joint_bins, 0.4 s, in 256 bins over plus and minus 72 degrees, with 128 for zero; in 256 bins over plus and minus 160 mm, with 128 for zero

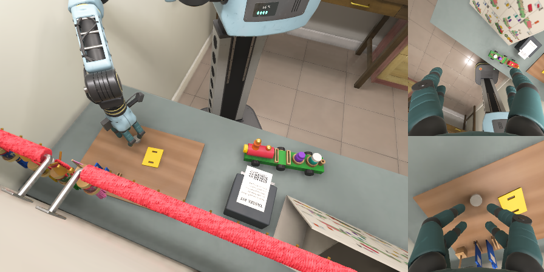R joints 91 112 -111 117 80 -72 -32, 287 -500 845, 1 -1 -100, 78 62 1, 36, tips 18 -26 131, 19 26 131, -19 25 131, -19 -25 131. L joints 140 12 -138 41 -35 108 -73, 539 205 1261, 0 0 -100, 0 -100 0, 112, tips 19 66 131, 19 -66 131, -19 -66 131, -19 66 131. Torso joints 685. Base. Camera 694 -369 1463, -49 14 -86, 23 97 3

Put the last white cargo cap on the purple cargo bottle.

125 124 122 125 125 136 130 82 128 128 128 128 128 128 128 128 128 128 128 128 128 128 128 128 128 128 128 255 128 128 128 128 128 128 128 128 128 128 128 128 128 128 128 128
